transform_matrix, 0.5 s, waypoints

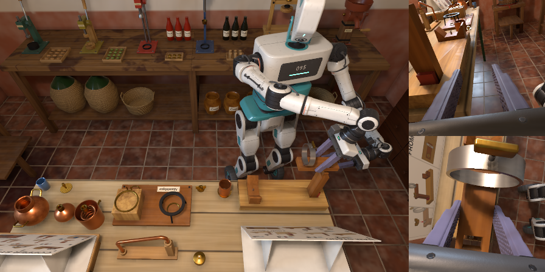R 540 -91 283, -9 -33 -94, -96 26 0, 53. L 451 78 105, -18 -95 -27, -98 19 -3, 52. Base. Camera 1001 -664 1113, -65 16 -75, 25 97 -1
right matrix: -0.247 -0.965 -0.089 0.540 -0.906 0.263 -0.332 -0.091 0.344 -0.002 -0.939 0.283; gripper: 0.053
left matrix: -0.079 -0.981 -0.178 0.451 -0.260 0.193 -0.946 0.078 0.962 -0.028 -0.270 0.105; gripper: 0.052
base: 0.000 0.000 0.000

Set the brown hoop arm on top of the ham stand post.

right matrix: -0.243 -0.965 -0.100 0.542 -0.907 0.263 -0.328 -0.091 0.343 0.011 -0.939 0.275; gripper: 0.044
left matrix: -0.079 -0.981 -0.179 0.450 -0.260 0.193 -0.946 0.078 0.962 -0.028 -0.270 0.105
